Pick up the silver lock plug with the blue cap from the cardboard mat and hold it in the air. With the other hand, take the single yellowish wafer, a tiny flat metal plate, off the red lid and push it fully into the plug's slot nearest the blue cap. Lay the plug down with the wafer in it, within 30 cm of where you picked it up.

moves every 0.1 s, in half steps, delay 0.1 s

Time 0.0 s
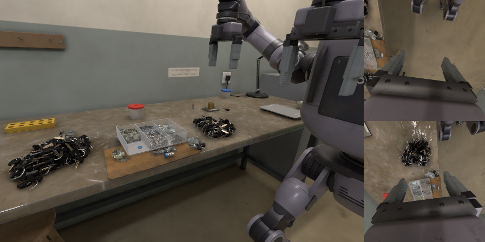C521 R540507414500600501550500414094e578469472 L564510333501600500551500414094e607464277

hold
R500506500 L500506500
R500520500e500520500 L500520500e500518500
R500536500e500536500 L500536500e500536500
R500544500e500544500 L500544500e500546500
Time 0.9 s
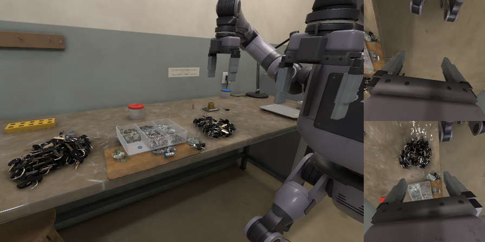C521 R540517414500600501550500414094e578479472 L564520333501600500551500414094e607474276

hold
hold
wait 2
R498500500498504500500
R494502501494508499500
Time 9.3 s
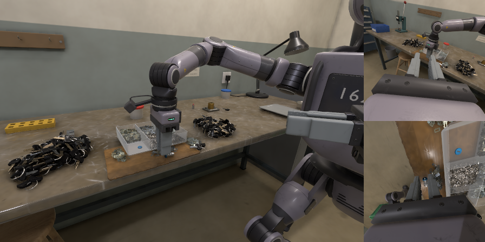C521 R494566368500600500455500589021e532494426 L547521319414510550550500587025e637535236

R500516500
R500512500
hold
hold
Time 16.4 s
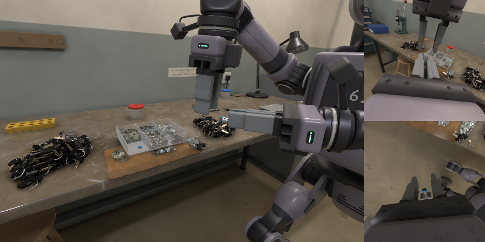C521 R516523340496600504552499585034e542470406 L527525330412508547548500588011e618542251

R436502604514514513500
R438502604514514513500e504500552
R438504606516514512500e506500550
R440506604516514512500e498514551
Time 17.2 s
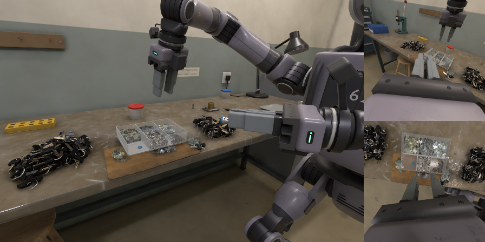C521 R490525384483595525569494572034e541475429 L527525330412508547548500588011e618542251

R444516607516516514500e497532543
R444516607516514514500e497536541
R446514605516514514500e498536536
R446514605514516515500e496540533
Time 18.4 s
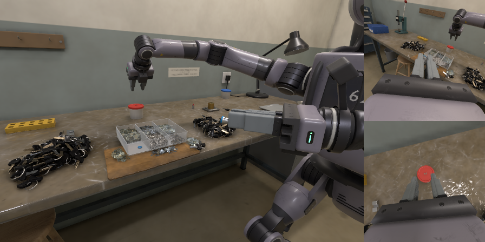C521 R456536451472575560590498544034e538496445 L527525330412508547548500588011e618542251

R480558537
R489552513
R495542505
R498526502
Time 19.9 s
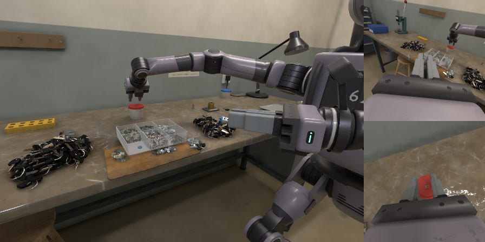C521 R451550461471571564591500541034e536503444 L527525330412508547548500588011e618542251

R506512497
R504514498
R504514500
R504512500500502500500
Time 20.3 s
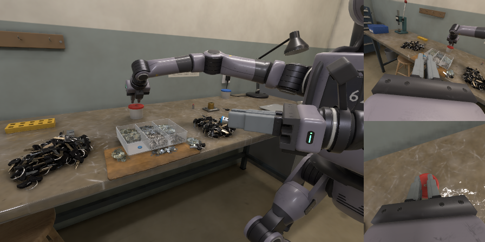C521 R452553461472571564592500540019e536504445 L527525330412508547548500588011e618542251

R502512500
R500510500
R500508500
hold
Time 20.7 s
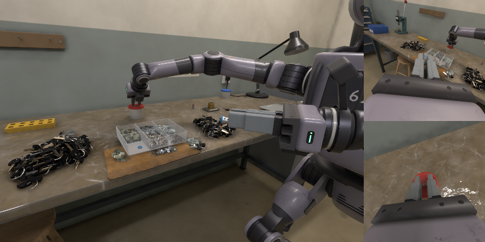C521 R452555461472571565592500539019e536505444 L527524330412508547548500588011e618542251

hold
R500506502500500500500
hold
hold
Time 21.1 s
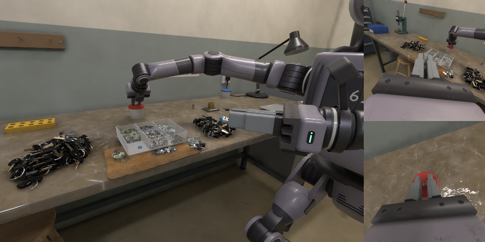C521 R452555461472570565592500539019e536505445 L527524330412508547548500588011e618542251

R500506500500500498491
hold
hold
hold
hold
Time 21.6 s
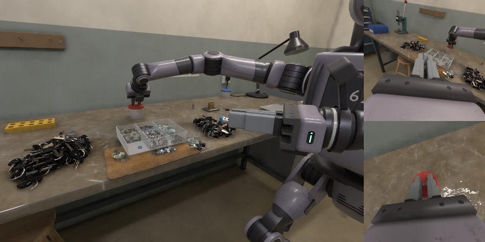C521 R452555461472570565592500540019e536505444 L527524330412508547548500588011e618542251

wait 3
R500502502
R500496502
R500492502
R500490500
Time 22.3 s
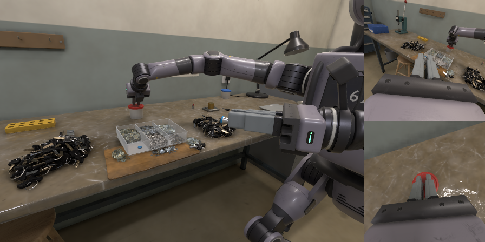C521 R452555461472571565592500540012e536505444 L527525330412508547548500588011e618542251

R500492500
hold
R500498498500496500500
R500500498500490500500
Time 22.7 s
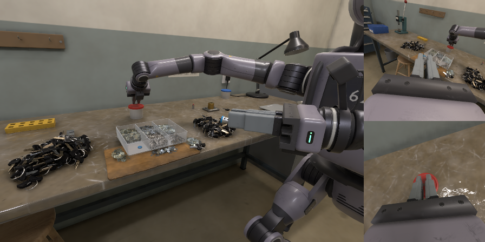C521 R452553461472571565592500539012e536504445 L527524330412508547548500588011e618542251

R500500498500480500500
R498500498500474500500
R498500496500472500500
R497502494500470500500
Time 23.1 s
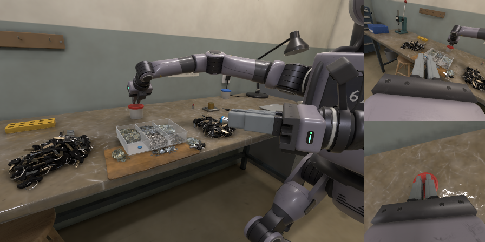C521 R452553460464571561586500551012e539504450 L527524330412508547548500588011e618542251

R499502494500470500500
R500500496500470500500
R500500496500472500500
R500500496500472500500
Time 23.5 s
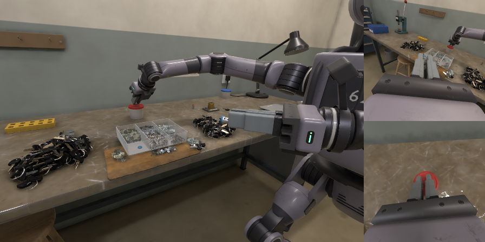C521 R452553459452571552573500568012e544506457 L527525330412508547548500588011e618542251

R499500494500470500500
R499500494500470500500
R499500494500470500500
R499502494500470500500
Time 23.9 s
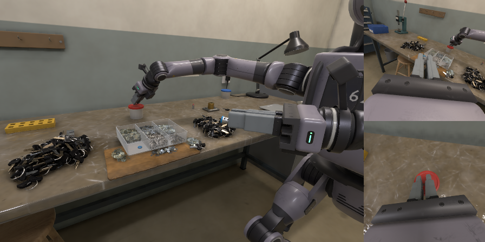C521 R452553458442570541558500582012e550508464 L527525330412508547548500588011e618542251

R499502494500470500500
R499500494500472500500
R499500494500472500500
R499500494500472500500
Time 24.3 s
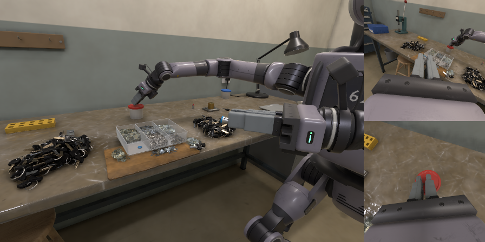C521 R452553457435570528539500592012e554511468 L527525330412508547548500588011e618542251

R500502496500470500500
R499500494500470500500
R499500494500470500500
R499500494500472500500
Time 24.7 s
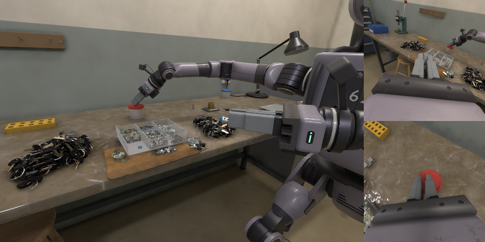C521 R451553456430570513519500598012e558513471 L527525330412508547548500588011e618542251

R502502496500472500500
R501500494500470500500
R501500494500470500500
R501500492500470500500
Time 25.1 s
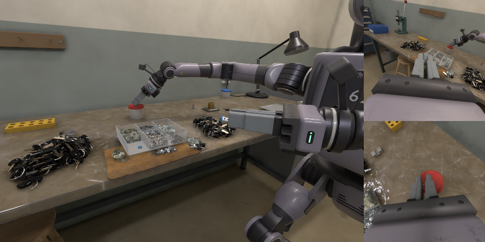C521 R452553455429570499498500600012e560514473 L527525330412508547548500588011e618542251

R505502487500474498500
R504500483500478500500
R504500481
R504500485500496500500
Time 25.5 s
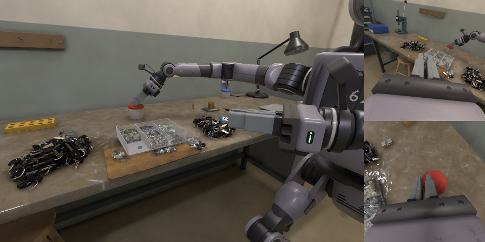C521 R452553452430570485479500598012e561515473 L527525330412508547548500588011e618542251

R505500489
R503500494
R500504496
R500506498
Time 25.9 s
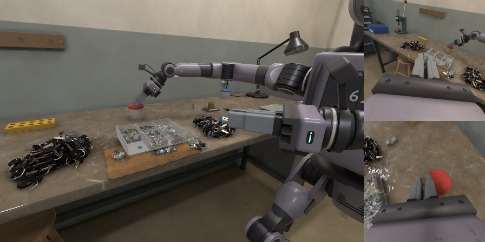C521 R453553450431570484477500597012e561515473 L527525330412508547548500588011e618542251

R500508500
hold
R500504500
hold
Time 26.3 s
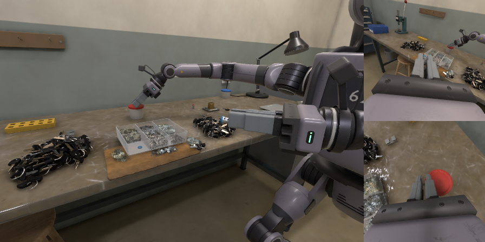C521 R453554449431570484477500597012e561515473 L527525330412508547548500588011e618542251

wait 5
R500502502500500500514
hold
hold
hold
R500502500
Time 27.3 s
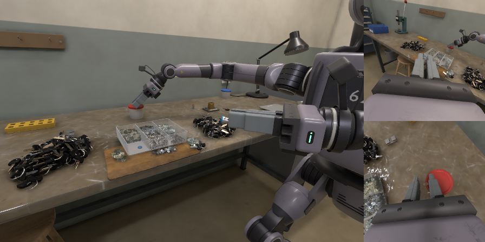C521 R453554450430570484477500597026e561515473 L527525330412508547548500588011e618542251

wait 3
R498492500500500498504
R500484500500502500500
R498482498500512504500
R500490500501526508500
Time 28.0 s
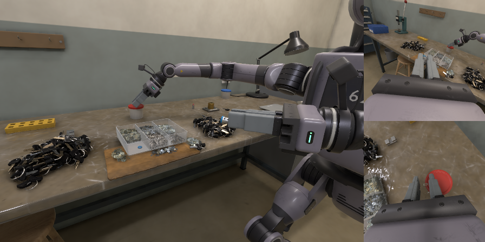C521 R453553450431570484478500598026e561515473 L527525330412508547548500588011e618542251

R500496502501542510500
R500498504500554514500
R500496502500558518500
R500496502502560518500
